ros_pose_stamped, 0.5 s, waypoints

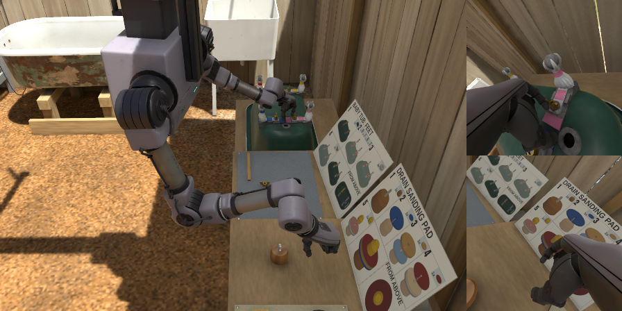R 498 -192 168, 0 0 -100, 84 54 0, 30, tips 15 15 124, 23 77 125, 5 43 74, -11 40 66, -27 38 59. L 315 704 56, 2 2 -100, -45 -89 -2, 27, tips 15 -15 124, 23 -72 125, 5 -43 74, -11 -40 66, -27 -38 59. Base. Camera 450 -1011 1111, -19 78 -60, 98 21 -3
right_pose: {position: {x: 0.4984, y: -0.1916, z: 0.1678}, orientation: {x: -0.477, y: -0.879, z: 0.000, w: 0.000}}
right_gripper: {position: 0.0302}
right_thumb: {thumb_x: 0.0151, thumb_y: 0.0151, thumb_z: 0.1241}
right_index: {index_x: 0.0232, index_y: 0.0774, index_z: 0.1254}
right_middle: {middle_x: 0.0050, middle_y: 0.0433, middle_z: 0.0739}
right_ring: {ring_x: -0.0113, ring_y: 0.0401, ring_z: 0.0660}
right_little: {little_x: -0.0271, little_y: 0.0377, little_z: 0.0593}
left_pose: {position: {x: 0.3154, y: 0.7040, z: 0.0564}, orientation: {x: -0.973, y: 0.230, z: -0.009, w: 0.010}}
left_gripper: {position: 0.0275}
left_thumb: {thumb_x: 0.0145, thumb_y: -0.0151, thumb_z: 0.1242}
left_index: {index_x: 0.0227, index_y: -0.0718, index_z: 0.1246}
left_middle: {middle_x: 0.0050, middle_y: -0.0433, middle_z: 0.0737}
left_ring: {ring_x: -0.0113, ring_y: -0.0403, ring_z: 0.0659}
left_little: {little_x: -0.0271, little_y: -0.0377, little_z: 0.0591}
base: {forward: 0.0000, left: 0.0000, turn_left: 0.000}

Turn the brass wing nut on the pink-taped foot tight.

right_pose: {position: {x: 0.4990, y: -0.1916, z: 0.1681}, orientation: {x: -0.477, y: -0.879, z: 0.000, w: 0.001}}
right_thumb: {thumb_x: 0.0153, thumb_y: 0.0152, thumb_z: 0.1241}
right_index: {index_x: 0.0235, index_y: 0.0769, index_z: 0.1251}
right_middle: {middle_x: 0.0050, middle_y: 0.0433, middle_z: 0.0740}
right_ring: {ring_x: -0.0116, ring_y: 0.0408, ring_z: 0.0652}
right_little: {little_x: -0.0274, little_y: 0.0380, little_z: 0.0596}
left_pose: {position: {x: 0.3412, y: 0.6894, z: 0.0555}, orientation: {x: -0.973, y: 0.229, z: -0.009, w: 0.010}}
left_gripper: {position: 0.0319}
left_thumb: {thumb_x: 0.0146, thumb_y: -0.0149, thumb_z: 0.1242}
left_index: {index_x: 0.0238, index_y: -0.0800, index_z: 0.1259}
left_middle: {middle_x: 0.0050, middle_y: -0.0432, middle_z: 0.0733}
left_ring: {ring_x: -0.0115, ring_y: -0.0403, ring_z: 0.0660}
left_little: {little_x: -0.0274, little_y: -0.0379, little_z: 0.0593}
